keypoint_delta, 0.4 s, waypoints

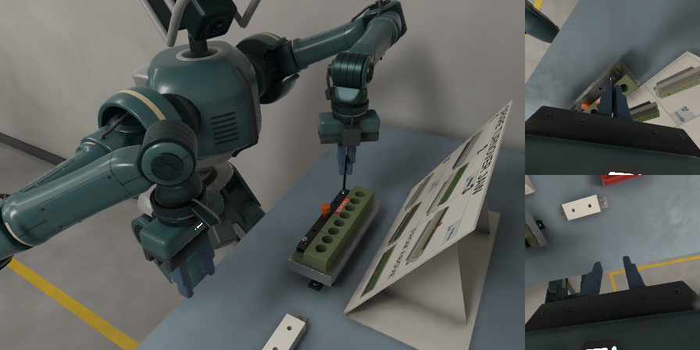R -123 427 390, -1 100 0, -54 0 -84, 38. L 144 446 687, 0 100 2, 100 0 -1, 5. Base. Camera 586, -4 55 83, 100 6 0

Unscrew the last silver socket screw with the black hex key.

R500500500 L500499500488501516512501484 B500500500
